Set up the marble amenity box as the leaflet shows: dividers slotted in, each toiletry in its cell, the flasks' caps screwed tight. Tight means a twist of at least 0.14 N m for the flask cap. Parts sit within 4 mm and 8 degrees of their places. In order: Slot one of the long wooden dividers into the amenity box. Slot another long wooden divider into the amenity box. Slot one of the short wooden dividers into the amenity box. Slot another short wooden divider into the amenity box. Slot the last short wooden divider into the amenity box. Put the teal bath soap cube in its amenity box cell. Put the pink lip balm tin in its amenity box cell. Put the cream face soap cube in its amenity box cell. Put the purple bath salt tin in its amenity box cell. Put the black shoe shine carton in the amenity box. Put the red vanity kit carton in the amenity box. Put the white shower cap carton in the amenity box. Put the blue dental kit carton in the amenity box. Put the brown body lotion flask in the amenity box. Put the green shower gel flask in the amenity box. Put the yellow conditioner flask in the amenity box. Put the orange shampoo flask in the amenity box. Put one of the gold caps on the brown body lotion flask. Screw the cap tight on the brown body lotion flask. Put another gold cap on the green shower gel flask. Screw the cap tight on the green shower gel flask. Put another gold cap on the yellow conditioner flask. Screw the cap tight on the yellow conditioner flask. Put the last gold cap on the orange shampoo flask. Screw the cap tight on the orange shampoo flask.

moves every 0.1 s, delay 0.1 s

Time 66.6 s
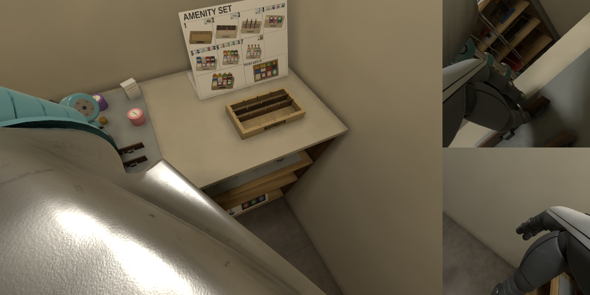C558 R577679201500600500593500537096t515488623i521606624m504606625e509585160 L423627305500600500460500592000t515462624i524448626m506448625e387564268 E540558

Lt503484494
hold
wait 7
L500493500
L501486501
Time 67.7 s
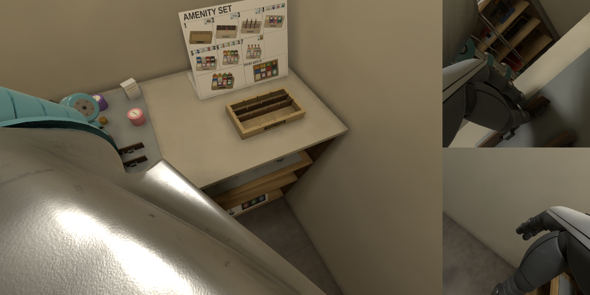C558 R577679201500600500593500537096t515488623i521606624m504606625e509585160 L423626305500600500460500592000t515462624i523448625m506448625e387563268 E540558

L507481504
L517481509
L531485517500497500500
L543491523500494500500e505506541
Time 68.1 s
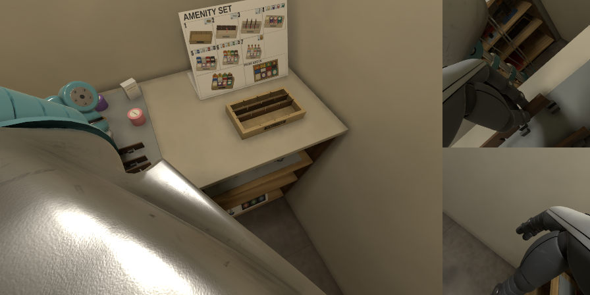C558 R577679202500600500593500537096t515488623i521606624m504606625e509585161 L430619308500600500459500591000t515462624i523448625m506448625e387564274 E540558

L548496526500489501500e505501546
L549498526501485501500e509503543
L549498526501482500500
L549498526501481499500
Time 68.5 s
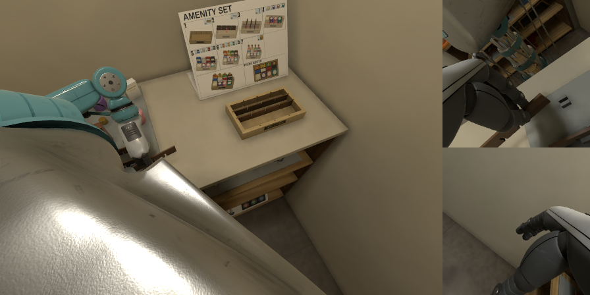C558 R577679201500600500593500537096t515488623i521606624m504606625e509585160 L450617319498600500442498582000t515462624i523448625m506448625e391566292 E540558

L549498526501480500500
L549498526500480500500
L549498526500480500500
L548498526501480500500
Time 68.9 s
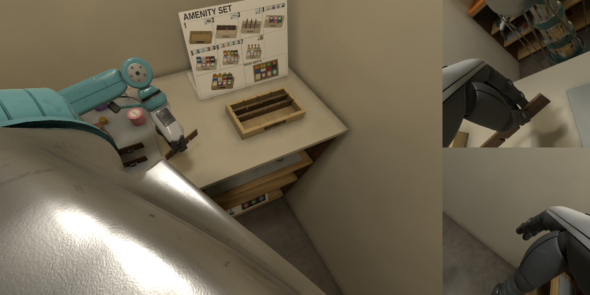C558 R577679201500600500593500537096t515488623i521606624m504606625e509585160 L470616330496600500422497563000t515462624i523448625m506448625e399569306 E540558

L549498526501480500500
L549498527501480499500e532519520
L549498527501480499500
L549499526500480500500
